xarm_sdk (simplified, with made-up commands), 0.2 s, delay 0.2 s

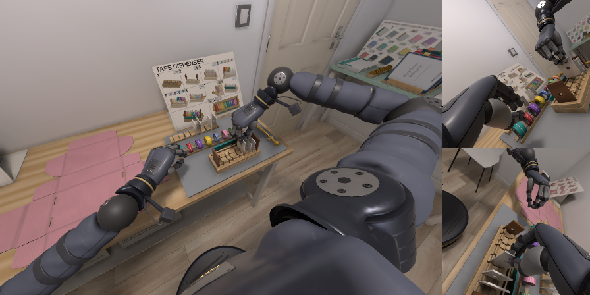R 391 -326 126, 7 1 -100, 17 99 2, 0, tips 15 40 124, 24 52 125, 7 53 125, -10 42 56, -22 42 51. L 436 -105 119, 40 -59 -70, -41 57 -71, 5, tips 15 -36 125, 21 -57 125, 4 -57 126, -13 -58 122, -28 -59 109. Base. Head -34 49. Camera 115 -44 514, 55 -37 -75, -57 -83 0
right.set_servo_cartesian([391.2, -326.1, 125.8, 179.0, 3.9, 170.4])
right.set_gripper_position(0)
right.move_thumb(14.6, 39.7, 123.7)
right.move_index(23.6, 52.0, 125.5)
right.move_middle(6.6, 53.2, 124.8)
right.move_ring(-10.0, 42.2, 56.2)
right.move_little(-21.9, 41.5, 50.8)
left.set_servo_cartesian([436.4, -104.8, 119.2, -134.6, -0.6, -145.1])
left.set_gripper_position(48)
left.move_thumb(15.1, -36.5, 124.6)
left.move_index(21.0, -57.0, 125.5)
left.move_middle(4.1, -56.8, 125.6)
left.move_ring(-12.5, -57.6, 121.9)
left.move_little(-27.9, -59.1, 109.5)
base.move(0.0, 0.0, 0.0)
head.move(-34.4, 48.6)

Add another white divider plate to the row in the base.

right.set_servo_cartesian([391.0, -327.4, 118.1, 179.1, 4.1, 170.5])
right.move_thumb(16.5, 55.8, 117.7)
right.move_index(21.6, 44.0, 121.8)
right.move_middle(5.4, 45.9, 121.7)
right.move_ring(-10.4, 41.6, 56.9)
right.move_little(-21.6, 41.5, 50.7)
left.set_gripper_position(44)
left.move_thumb(15.2, -36.5, 124.6)
left.move_index(21.0, -56.9, 125.2)
left.move_middle(4.1, -56.0, 125.1)
left.move_ring(-12.5, -58.3, 121.7)
left.move_little(-27.8, -59.1, 109.5)
head.move(-34.3, 48.6)
